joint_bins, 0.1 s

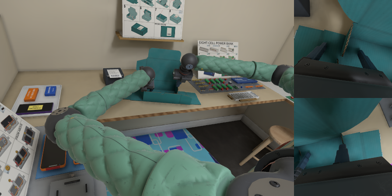R joints 73 56 -80 111 -123 87 -96, 791 -328 79, 33 -19 -92, -49 -87 0, 0. L joints 69 18 -81 88 46 -65 45, 895 -129 18, 50 -27 -82, -47 -88 0, 100. Torso joints 607. Base. Camera 122 426 600, 66 -51 -56, -54 -83 13

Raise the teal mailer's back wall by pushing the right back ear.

128 128 128 129 128 128 128 0 128 128 128 129 127 128 128 137 128 128 128 128
